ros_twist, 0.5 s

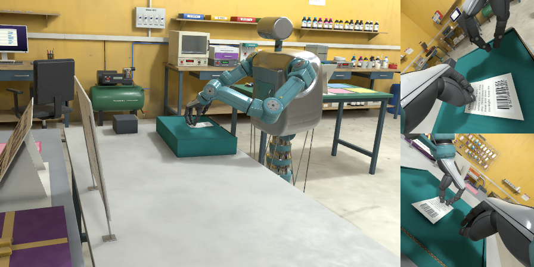R 496 2 127, 24 14 -96, 97 5 24, 4, tips 15 37 124, 21 56 125, 4 56 125. L 579 98 95, 4 -6 -100, -50 86 -7, 4, tips 15 -37 125, 21 -56 125, 4 -57 125. Base. Camera 1246 1865 568, -36 -89 -27, -93 36 5

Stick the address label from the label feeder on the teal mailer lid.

right_twist: {linear: {x: 0.028, y: -0.063, z: -0.034}, angular: {x: -0.21, y: 0.14, z: 0.11}}
right_gripper: {position: 0.004}
right_thumb: {thumb_x: 0.000, thumb_y: 0.000, thumb_z: 0.000}
right_index: {index_x: 0.000, index_y: 0.000, index_z: 0.000}
right_middle: {middle_x: 0.000, middle_y: 0.000, middle_z: 0.000}
left_twist: {linear: {x: 0.000, y: 0.000, z: 0.000}, angular: {x: 0.00, y: 0.00, z: 0.00}}
left_gripper: {position: 0.005}
left_thumb: {thumb_x: 0.000, thumb_y: 0.000, thumb_z: 0.000}
left_index: {index_x: 0.000, index_y: 0.000, index_z: 0.000}
left_middle: {middle_x: 0.000, middle_y: 0.000, middle_z: 0.000}
cmd_vel: {linear: {x: 0.000, y: 0.000}, angular: {z: 0.000}}
